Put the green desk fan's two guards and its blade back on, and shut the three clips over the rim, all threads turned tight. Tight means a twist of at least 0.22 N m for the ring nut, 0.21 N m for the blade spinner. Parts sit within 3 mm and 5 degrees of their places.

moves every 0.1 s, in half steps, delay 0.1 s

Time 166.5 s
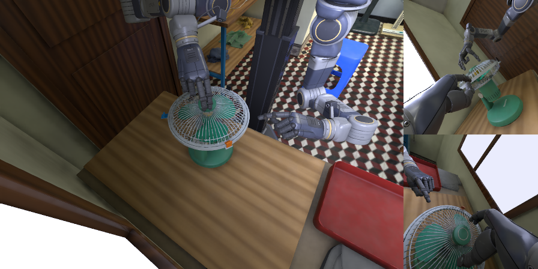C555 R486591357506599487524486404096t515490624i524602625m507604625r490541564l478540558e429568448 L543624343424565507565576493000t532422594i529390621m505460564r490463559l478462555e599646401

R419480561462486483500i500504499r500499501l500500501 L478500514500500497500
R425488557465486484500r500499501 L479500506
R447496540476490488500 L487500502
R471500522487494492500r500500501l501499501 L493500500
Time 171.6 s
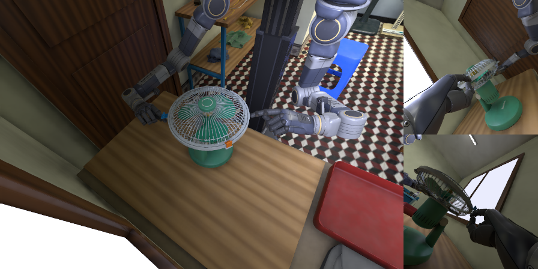C555 R447633359555545430528411465000t533578595i529609622m505541564r490538559l478537554e457631460 L538625345425566507566575493000t532422594i529390621m505460564r490463559l478462555e597647402

R506468505
R506470505
R506474505i501503499
R511478504i501504498
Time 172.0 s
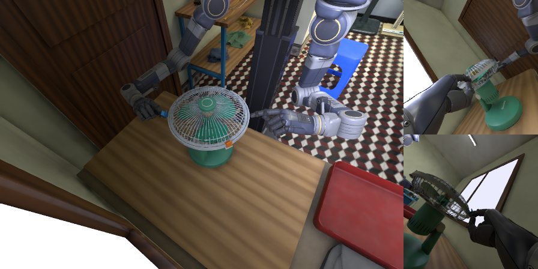C555 R448628359555545430528411465000t533578595i528608622m505541564r490538559l478537554e457631461 L538625345425566507565575493000t532422594i529390621m505460564r490463559l478462555e597647402

R515482504i501505498
R514488502
R513492500
Ri503504499
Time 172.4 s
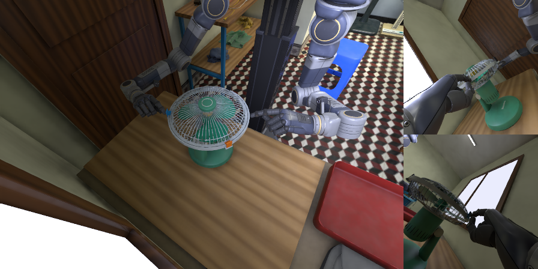C555 R449624360555545429527411464000t533578595i526608622m505541564r490538559l478537554e458632463 L537625345425566507566575493000t532422594i529390622m505460564r490463559l478462555e597647402

R503496500i504505498
R494494502i505505498
R482492503
R475494504
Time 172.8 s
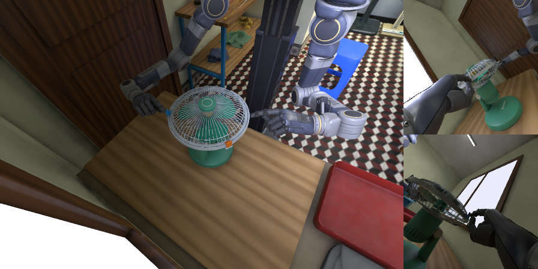C555 R449623360555545429527410465000t533578595i529611621m505541564r490538559l478537554e457632462 L538625345425566507565575493000t532422594i529390621m505460564r490463559l478462555e597647402

R480496503i499499500
R487496502i498498501e487488500
hold
hold
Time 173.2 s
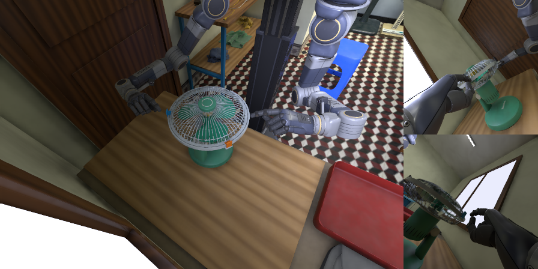C555 R444622360555545430528411465000t533578595i529611621m505541564r490538559l478537554e454629461 L538625345425566507566575493000t532422594i529390621m505460564r490463559l478462555e597646402

hold
R497498502 L507498500
R488496504 L514498499
R476488511 L526498498
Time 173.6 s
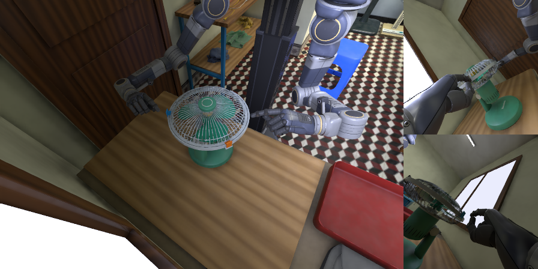C555 R442622361555545430528411465000t533578595i529610621m505541564r490538559l478537554e453628461 L539624344425566507565575493000t532422594i529390621m505460564r490463559l478462555e597646402

R466478521 L535494494
R454464535 L538482481
R449456546e471472514 L540468473
R450454547e470470517 L545458476
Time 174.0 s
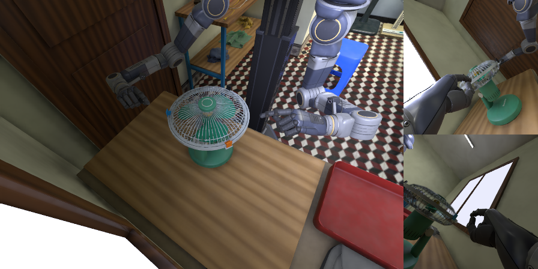C555 R433615367555545430528411465000t533578595i529610621m505541564r490538559l478537554e449624463 L547621340425566507566575493000t532422594i529390621m505460564r490463559l478462555e604645397

R455460544e477472512 L549452488
R468470531 L554458509
R484482519 L555470526
R494492509 L542482526
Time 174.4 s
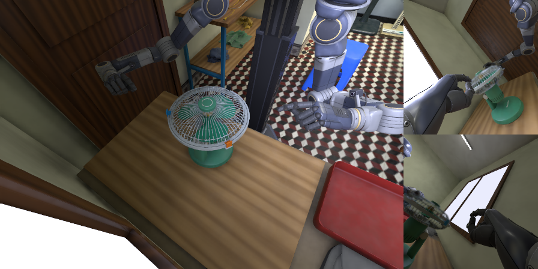C555 R425609374555545430528411465000t533578595i529610621m505541564r490538559l478537554e445620465 L557613341425566507566575493000t532422594i529390621m505460564r490463559l478462555e610643393

L524490519
L510496510
hold
hold
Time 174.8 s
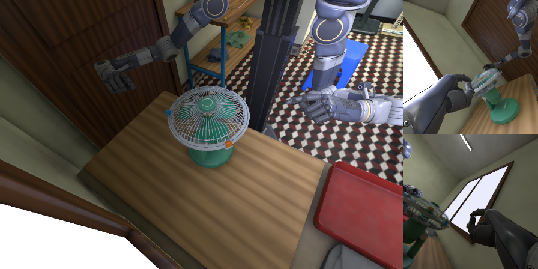C555 R425609375555545430528411465000t533578595i529610621m505541564r490538559l478537554e445619465 L561611344425566507566575493000t532422594i529390621m505460564r490463559l478462555e610643394

hold
hold
hold
hold
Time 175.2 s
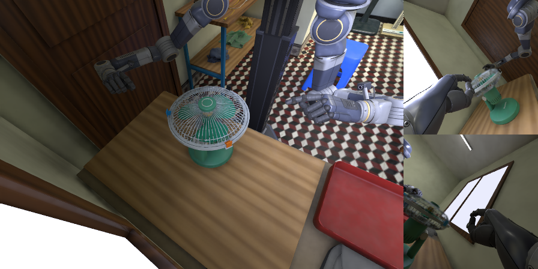C555 R425609375555545430528411465000t533578595i529610621m505541564r490538559l478537554e445619465 L561611344425566507566575493000t532422594i529390621m505460564r490463559l478462555e610643394

hold
hold
hold
hold
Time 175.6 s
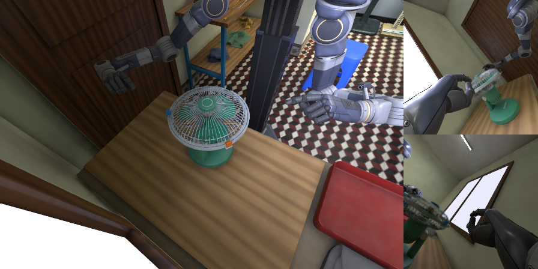C555 R425609375555545430528411465000t533578595i529610621m505541564r490538559l478537554e445619465 L561611344425566507566575493000t532422594i529390621m505460564r490463559l478462555e610643394

done
